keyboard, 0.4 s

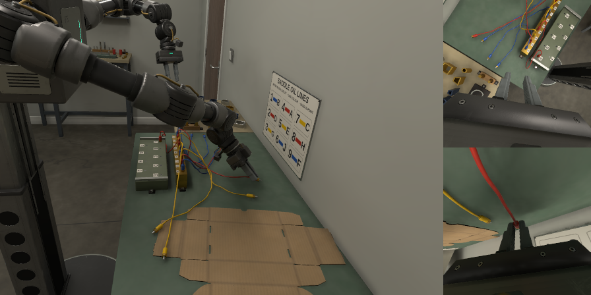R 168 552 898, 67 71 -21, 29 1 96, 11. L -192 313 1289, 22 91 -35, -85 0 -53, 27. Base. Camera 1496, 4 44 90, 100 -9 0

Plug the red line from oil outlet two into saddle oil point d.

R> a54 r53 w52 k12 q20 j9 x11
